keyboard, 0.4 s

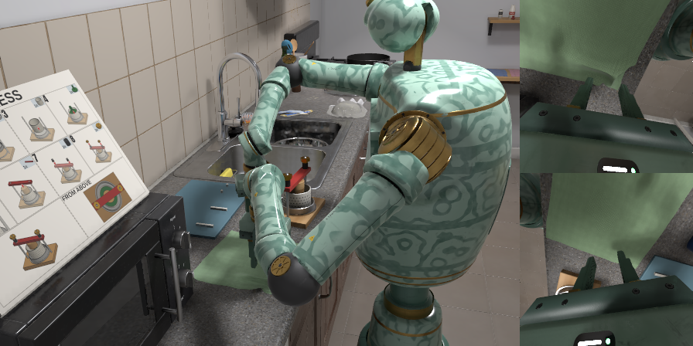R -26 635 1200, 1 100 0, -98 1 -20, 39. L -10 662 1009, -1 100 0, 95 1 -30, 47. Base. Camera 726, -1 39 92, 100 4 0

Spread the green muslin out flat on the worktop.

L> a1 w1 e3 z9
